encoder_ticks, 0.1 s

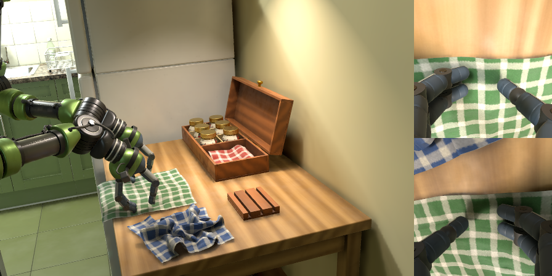R joints -42 -26 111 -45 -54 -115, 349 -91 22, 21 -1 -98, -97 9 -21, 33, tips 0 -26 146, 12 24 147, -12 24 147. L joints -33 -26 111 -34 -42 -134, 371 98 22, 21 -1 -98, 98 -7 21, 32, tips 0 25 145, 12 -24 147, -12 -24 147. Torso joints 705. Base. Camera 263 -1073 522, 26 91 -33, 95 -29 -7
1569,1753,3309,1532,1436,736,33,0,-26,146,12,24,147,-12,24,147,1670,1757,3307,1656,1567,520,32,0,25,145,12,-24,147,-12,-24,147,705,0,0,2048

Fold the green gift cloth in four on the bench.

1561,1747,3317,1529,1428,741,38,0,-25,146,12,32,148,-12,28,148,1662,1750,3320,1652,1557,525,36,0,25,145,12,-28,148,-12,-27,147,705,0,0,2048
